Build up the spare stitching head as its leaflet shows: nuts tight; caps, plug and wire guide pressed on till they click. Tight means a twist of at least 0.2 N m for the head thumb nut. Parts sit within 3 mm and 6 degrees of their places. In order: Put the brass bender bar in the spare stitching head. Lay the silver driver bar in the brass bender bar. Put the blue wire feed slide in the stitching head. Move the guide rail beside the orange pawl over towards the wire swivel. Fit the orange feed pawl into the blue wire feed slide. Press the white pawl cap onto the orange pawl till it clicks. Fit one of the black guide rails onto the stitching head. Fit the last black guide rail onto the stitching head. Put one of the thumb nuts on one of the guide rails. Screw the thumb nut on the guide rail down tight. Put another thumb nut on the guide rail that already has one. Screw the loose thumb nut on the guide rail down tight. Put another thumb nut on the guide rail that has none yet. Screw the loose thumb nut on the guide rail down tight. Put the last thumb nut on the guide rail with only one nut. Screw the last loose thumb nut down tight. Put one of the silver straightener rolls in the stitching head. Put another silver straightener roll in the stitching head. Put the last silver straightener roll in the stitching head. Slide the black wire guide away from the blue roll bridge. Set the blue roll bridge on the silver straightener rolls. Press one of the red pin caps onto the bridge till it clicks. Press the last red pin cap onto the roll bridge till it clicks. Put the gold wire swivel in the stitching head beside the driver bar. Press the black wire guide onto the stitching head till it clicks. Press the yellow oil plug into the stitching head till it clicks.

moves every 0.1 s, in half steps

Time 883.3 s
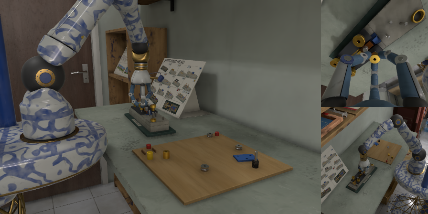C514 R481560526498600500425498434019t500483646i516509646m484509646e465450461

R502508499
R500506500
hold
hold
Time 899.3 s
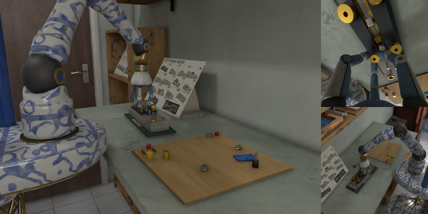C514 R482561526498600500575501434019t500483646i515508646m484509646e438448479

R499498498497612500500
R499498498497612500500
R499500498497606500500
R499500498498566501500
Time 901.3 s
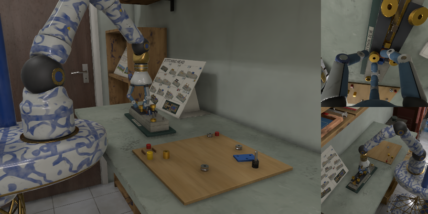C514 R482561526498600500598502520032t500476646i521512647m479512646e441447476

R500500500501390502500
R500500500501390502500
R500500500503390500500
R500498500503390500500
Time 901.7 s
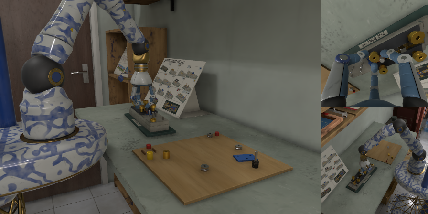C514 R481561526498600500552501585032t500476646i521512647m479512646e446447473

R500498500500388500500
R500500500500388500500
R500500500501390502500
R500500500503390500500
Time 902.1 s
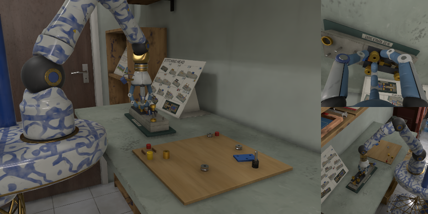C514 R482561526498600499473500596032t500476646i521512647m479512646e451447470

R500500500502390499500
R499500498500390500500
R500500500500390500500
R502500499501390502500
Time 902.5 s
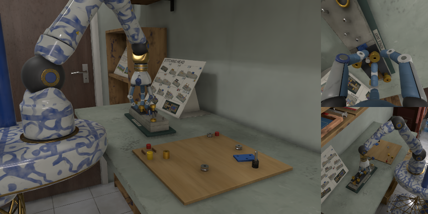C514 R481561526498600499411499546032t500476646i521512647m479512646e456448467

R500500500501388502500
R500500500501388502500
R500500500502390499500
R500498500502390499500
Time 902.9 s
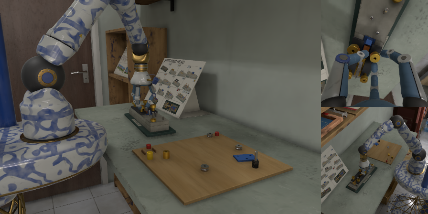C514 R481561526498600499406498467032t500476646i521512647m479512646e462449463

R499498498501390502500t500502500i498499500m502499500
R500500500501388502500t500504500i496498500m504498500
R502500499500396500500
R500500500500434500500t500504500i496497500m504498500
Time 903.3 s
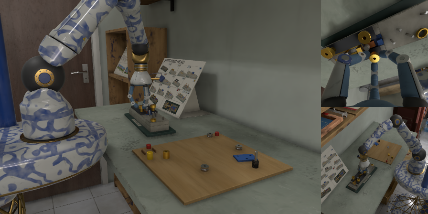C514 R481561526498600499455498411025t500479646i518511647m482510646e468452460

R500500500500484500500t500504500i496497500m504498500
R500500500500544500500i496497500m504498500e482492509
R500500500500590500500t500499500i499499499m501500499
R500500500500608500500t500505498i492497496m508495496
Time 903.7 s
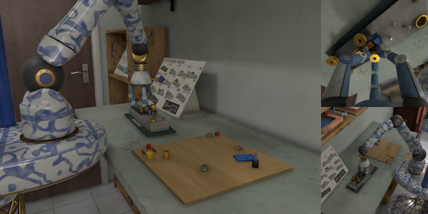C514 R481561526498600499425498434023t500481646i517509647m483511647e466451461

R500500500500612500500t500511495i484493491m514490492
R500500500499614498500t500515493i480491489m518487489
R500498500499614498500
R500498500500612500500
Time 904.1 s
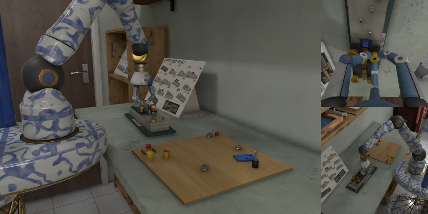C514 R481561526498600500401498512019t500483646i516508646m484510646e460449464

R501498502500612500500
R501498502497612500500
R501498502497614500500
R500498500500614500500
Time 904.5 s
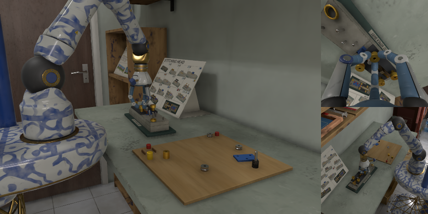C514 R481561526498600499442499582019t500482646i516508646m485510646e455448468

R500498500500612500500
R501498502497612500500
R501498502497612500500i481493490m516487490
R500498500500614500500e471498519
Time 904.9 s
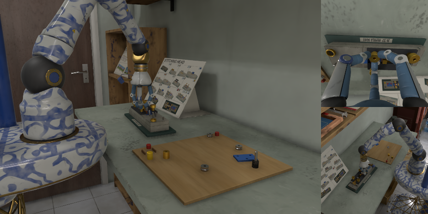C514 R481561526498600499521501598019t500482646i516508646m484509646e450447471

R500498500500614500500
R502498499497612500500
R502498499497612500500
R502498499499612498500
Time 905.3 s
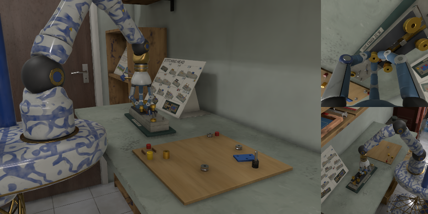C514 R481561526498600499587502550019t500482646i515508646m484508646e444447474

R502498499500612500500
R502500499498614501500
R499500498497614500500
R499498498497612500500
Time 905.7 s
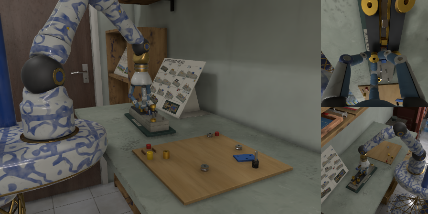C514 R482561526498600499595502470019t500482646i515509646m484508646e440448477

R499500498497612500500
R499500498497612500500
R499500498497612500500
R499500498497612500500
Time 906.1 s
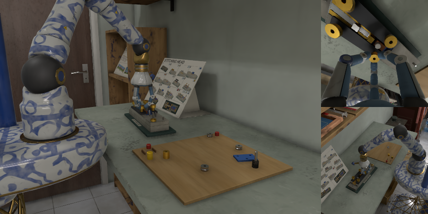C514 R482561526498600499542500409019t500482646i515509646m484508646e435449481

R499500498497606500500t500514493i483491491m518490490e470510520
R499500498499568498500
hold
hold
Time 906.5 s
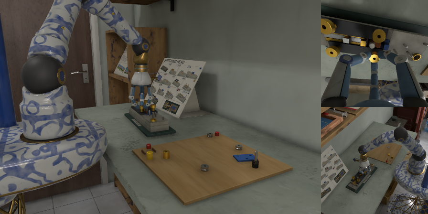C514 R482561526498600500503500400019t500482646i515508646m484509646e431450484

hold
R500498500500496500500t500507497i491496496m509494496
R500498500501494502500t500499500i499500500m501500500
R499498498501490502500i501500500m499500500
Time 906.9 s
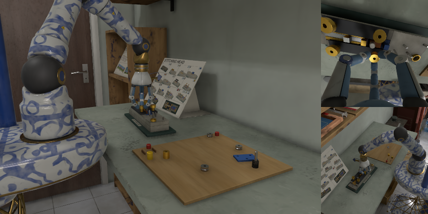C514 R482561526498600500506500400022t500481646i516509647m483509647e431450483

R499498498500478500500t500498500i501500500m499501500
R500500500500444500500i502501499m499501499
R500500500502408499500t500498500m498502500
R500498500503392500500t500496500i503502500m497502500
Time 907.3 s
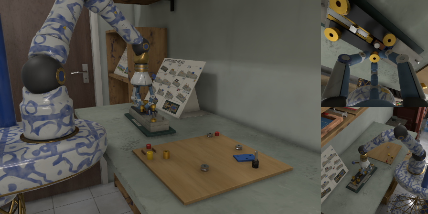C514 R482561526498600499552500415026t500479646i518510646m481510646e434449481

R500498500503388500500t500497500i503501500
R500498500503386500500i503502500m498501500
R500500500503388500500i502501500
R500500500503388500500t500499500m499501500
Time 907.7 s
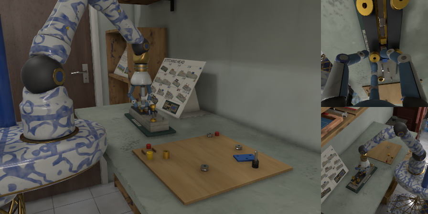C514 R481561526498600500598502481032t500476646i521512646m479512646e439448477

R501498502503388500500
R500498500500388500500
R502500499500388500500
R502500499501388502500
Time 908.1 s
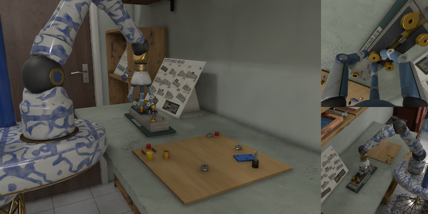C514 R482561526498600499580502560033t500475646i521512646m479512647e444447474

R500500500503388500500
R500500500503388500500
R500498500500388500500i501501500
R500498500500388500500
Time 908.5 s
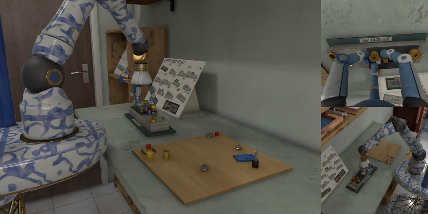C514 R482561526498600499510501600033t500475646i521512646m479512647e449447471

R500500500501388502500
R500502500501388502500
R500502500503388500500
R499502498502386499500
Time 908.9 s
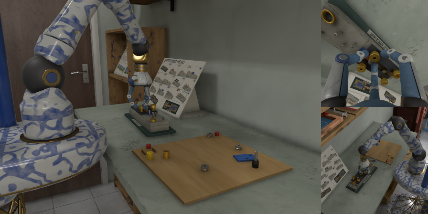C514 R481561526498600500433499574034t500475646i522513646m479512647e455448468

R499502498500388500500t500502500i498499500m502499500e518504491
R500502500500388500500t500504500i497498500m504498500
R501502502501396502500t500504500
R502502499501434502500t500504500i497498500m504497500
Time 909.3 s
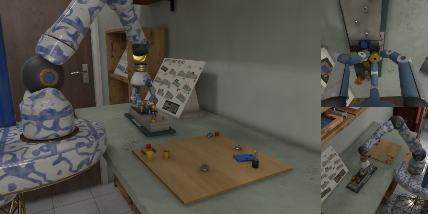C514 R481562526498600499400498507027t500479646i519511646m482511647e459449465

R500502500500482500500t500504500i497498500m504497500
R500502500500540500500t500504500i496498500m504497500
R500500500500582500500t500504500m500500499
R499500498499602498500t500502499i496499499m505497498
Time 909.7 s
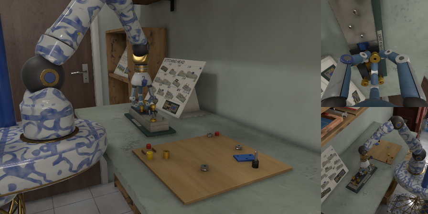C514 R482562526498600500409498541023t500482647i518510647m483510647e458449466

R499500498499606498500t500508496i489495494m512493493
R500500500500604500500t500513493i482491490m519489489
R500500500500604500500t500515492i481491489m520489488
R500498500498604501500t500514493i482491490m519490489
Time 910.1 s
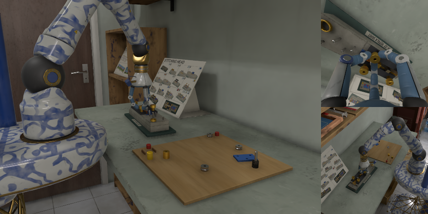C514 R482562526498600500463499593020t500483646i517509646m484508646e453448469

R498498501497604500500
R498498501497604500500
R498498501500604500500
R498498501500606500500
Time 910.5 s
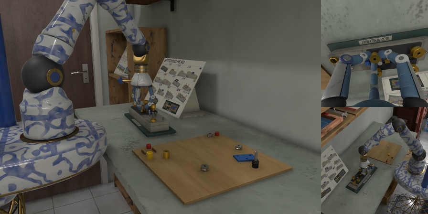C514 R482562526498600500539501592020t500483646i517508646m484508646e449447472

R498498501499606498500
R500498503497604500500e471502519
R501498502498604501500
R501498502500604500500
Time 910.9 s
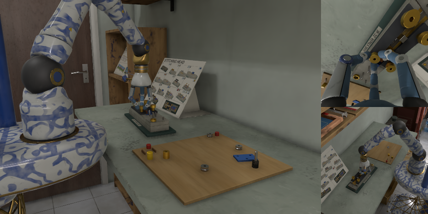C514 R481562526497600499592503539020t500483646i517508646m484508646e444448475

R501498502499604498500
R501498502497604500500
R501498502497604500500
R501498502499606498500i481493490m519491490
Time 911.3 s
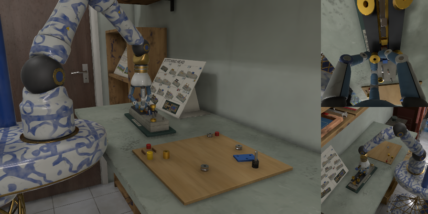C514 R481562526498600499593502464020t500483646i517508646m485508646e439448478

R501498502499598498500
R503498500500562500500
Rt500511495i483496492m515488491
R502500499500504500500t500512494i481496491m516486490
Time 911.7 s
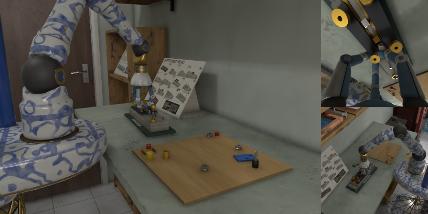C514 R481562526498600500573502432020t500483646i517507645m486511646e437449480

Rt500513493i480496490m516485489
hold
R502498499500504500500t500516492i476494488m519483487
R502500499500526500500t500523486i468489479m528478477
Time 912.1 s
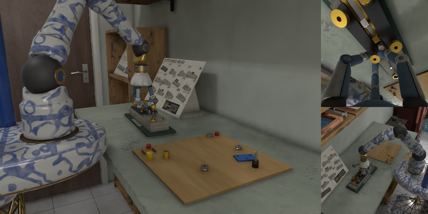C514 R481562526498600500571501429019t500483645i517507645m486511646e437449480

R502500499497552500500t500524486i467489478m529477476
R500500500497564500500
R500500500499562498500t500524485i467490478
R502500499500540500500
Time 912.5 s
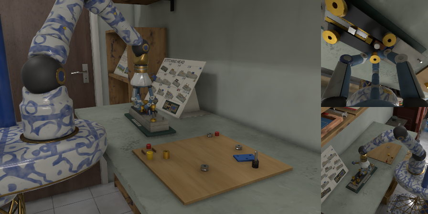C514 R481562526498600500536500407018t500484645i517506645m487512646e434450482

Ri466491478m527475476
R502500499
Rt500524486i465493478m526473476
R502500499500496500500
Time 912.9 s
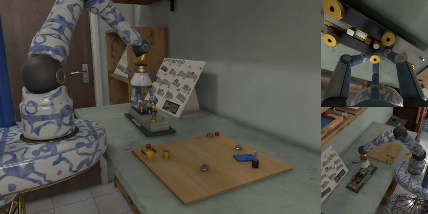C514 R481562526498600500533500406018t500484645i517506645m487512646e434450482

R502500499500480500500i464493477m525472475
R502500499500460500500t500518490i472491483m523480482
R502500499500454500500t500506497i490497496m508492496
R502500499500458500500t500499500i501498500m502502500
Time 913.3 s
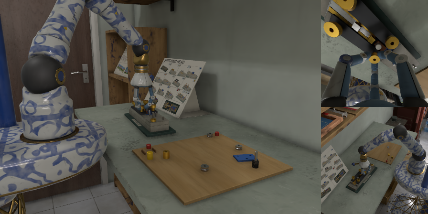C514 R482562526498600499557500418020t500482645i516508645m484509647e435450481

R499500498503470500500i503499500m501503500
R499502498501484502500t500499500i503499500m501503499
R500500500500494500500t500499499i503500500m501503499
Rt500497499i503501500m498503499
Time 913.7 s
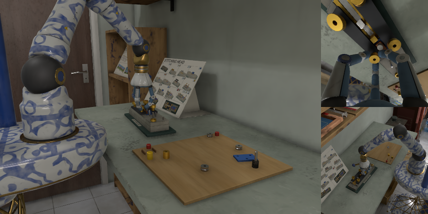C514 R482562526498600499566501425025t500480646i519508645m484513646e436449481

R500500500i504501500
Ri504501500
Rt500500502i499503502m500496501
Rt500501502i498502502m501495501
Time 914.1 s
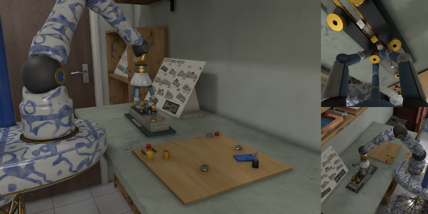C514 R482562526498600499566501425028t500478646i520509646m482513646e436449481

Rt500502501i497502501
Rt500505500i495500500m504496500
Rt500505500i495498500m500499500
Rt500500501
Rt500509496i488493494m513492493
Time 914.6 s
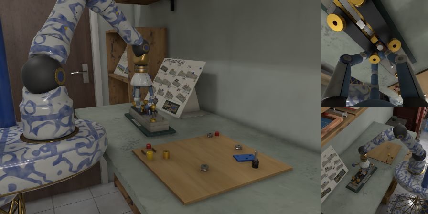C514 R482562526498600499566501425023t500480647i517510647m483511647e436449481

Rt500517490i479488486m524486485
Rt500520489i477487484m526485483
Rt500518490
Rt500520489i476485483m527484482
Rt500523487i473483480m530483478
Rt500525485i471482477m532481475
hold
Rm533482475
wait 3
R499496498
hold
hold
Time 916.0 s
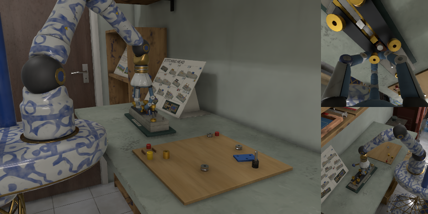C514 R482563526498600499566501424019t500482646i515509646m485508646e436449481

R499496498500526500500
R499498498500554500500e482504513
R499498498500564500500
R500498500497566500500t500522487i471486479m527482479
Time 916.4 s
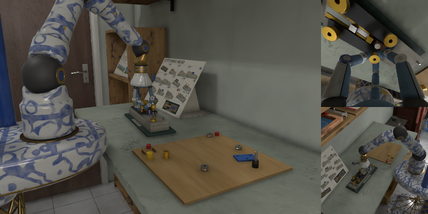C514 R481563526498600500539501408018t500483646i518505646m489512645e433450483

R503498500497566500500t500517491i474492485m518483486
R503498500500562500500t500520489i470493482m518479484
R502498499500540500500t500522487i466493479m520475481
Rt500519489i471497484m517474483
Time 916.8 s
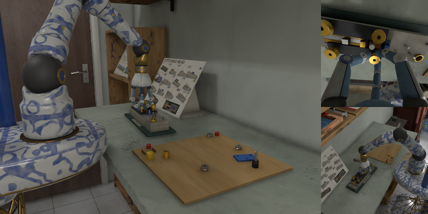C514 R482563526498600500499500400018t500483645i517501644m491515645e431451485

Rt500522487i469497482m519471480
Rt500524486i466497479m521469477
R499498498500504500500m521468476
R499498498500526500500i466498479m521467476
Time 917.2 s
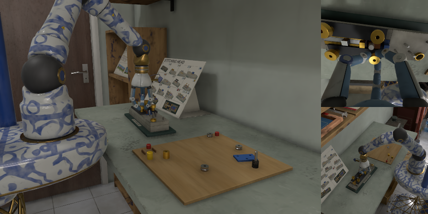C514 R482563526498600500495500400018t500483645i516501644m491515645e431451485

R496498498497546500500t501524485i466499479m520466476
R496498498497536500500i465501479
R496498498500516500500t501525485i465502480m519464476
hold
